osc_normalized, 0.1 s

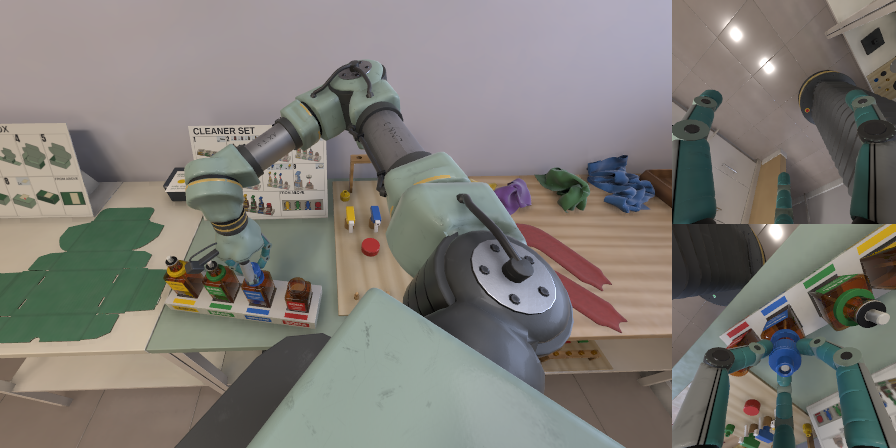R 414 -201 159, -2 -1 -100, 85 -53 -1, 30, tips 0 -23 147, 21 12 146, -18 11 146. L 304 430 348, 0 0 -100, 50 -87 0, 142, tips 0 82 147, 71 -41 147, -71 -41 147. Base. Head -52 47. Camera 74 -61 658, 41 -54 -74, -79 -61 0

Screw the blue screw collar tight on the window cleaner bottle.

[0.003, -0.003, 0.000, -0.001, 0.001, -0.333, 0.80, 0.000, 0.013, -0.006, -0.007, -0.006, -0.006, 0.006, -0.008, -0.006, 0.000, 0.000, 0.000, 0.000, 0.000, 0.000, -1.00, 0.000, 0.000, 0.000, 0.000, 0.000, 0.000, 0.000, 0.000, 0.000, 0.000, 0.000, 0.000, 0.000, 0.000]
